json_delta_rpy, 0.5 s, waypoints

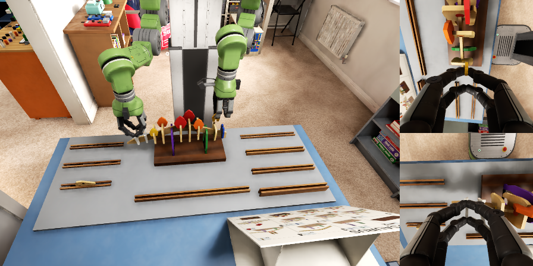R 456 -268 148, 0 0 -100, 0 100 0, 0, tips 18 -6 147, 18 6 147, -18 7 147, -18 -6 147. L 439 44 191, 7 -1 -100, -100 0 -7, 0, tips 18 7 146, 18 -8 146, -18 -5 144, -18 5 144. Base. Camera 987 -115 698, -67 10 -74, 11 99 4

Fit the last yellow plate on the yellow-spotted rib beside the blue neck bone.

{"right": {"position": {"x": 0.1, "y": 0.2, "z": -0.2}, "thumb": {"thumb_x": 0.0, "thumb_y": 21.3, "thumb_z": -11.6}, "index": {"index_x": 0.0, "index_y": -31.4, "index_z": -20.0}, "middle": {"middle_x": 0.0, "middle_y": -28.8, "middle_z": -17.2}, "ring": {"ring_x": 0.0, "ring_y": 29.5, "ring_z": -18.2}}, "left": {"position": {"x": -0.5, "y": -0.6, "z": -6.9}, "rotation": {"roll": -0.2, "pitch": 0.1, "yaw": 0.0}, "thumb": {"thumb_x": 0.1, "thumb_y": -25.5, "thumb_z": -15.8}, "index": {"index_x": 0.0, "index_y": 37.0, "index_z": -26.0}, "middle": {"middle_x": 0.0, "middle_y": 33.1, "middle_z": -22.4}, "ring": {"ring_x": 0.0, "ring_y": -32.9, "ring_z": -22.4}}, "base": {"forward": 0.1, "left": 0.1, "turn_left": 0.0}}
